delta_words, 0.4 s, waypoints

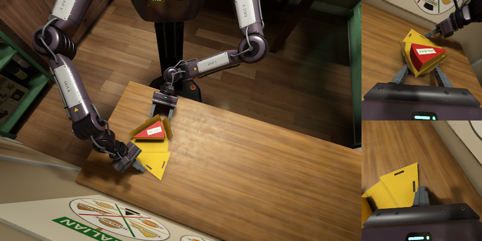R -154 731 74, 50 79 -36, -58 -1 -81, 0. L -88 718 294, -26 47 -84, -96 -23 17, 69. Base. Camera 750, 1 93 37, 100 -2 0

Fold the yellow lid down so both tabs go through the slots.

R right 5 up 30 away 18 tipaway 10 ccw 2 tipright 6 L near 1 tipaway 0 close 1 B500500500
